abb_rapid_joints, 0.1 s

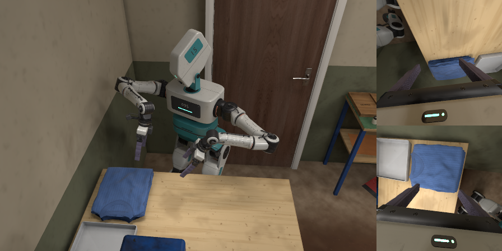R joints 119 15 -98 85 102 -91 -48, 512 -52 271, 27 -9 -96, -86 -46 -20, 128. L joints 80 71 -68 128 98 -67 -5, 413 161 189, 27 -51 -82, 88 47 0, 128. Torso joints 327. Base. Camera 1332 818 1387, -64 -43 -63, -54 84 -3
T_ROB_R: MoveAbsJ [119.5,14.8,-98.4,85.3,101.7,-91.1,-48.5], vmax, fine, tool0;
T_ROB_R: g_MoveTo 127.9;
T_ROB_L: MoveAbsJ [79.8,70.7,-67.7,128.0,98.4,-67.3,-5.2], vmax, fine, tool0;
T_ROB_L: g_MoveTo 127.8;
Set_torso [326.6];
Set_base [0.0,0.0,0.0];

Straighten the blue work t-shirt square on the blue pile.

Stop;
